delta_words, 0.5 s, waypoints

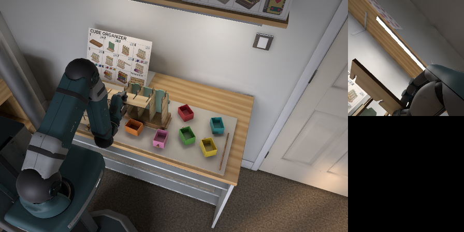R -205 852 835, 34 37 87, 7 -93 37, 0, tips 14 24 125, 20 37 108, 5 37 103. Base. Camera 1108, 2 76 65, 100 -3 0

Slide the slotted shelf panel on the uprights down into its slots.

R right 12 down 133 near 3 tipnear 3 cw 1 tipleft 4t501516496i500496497m500498499 B500500500
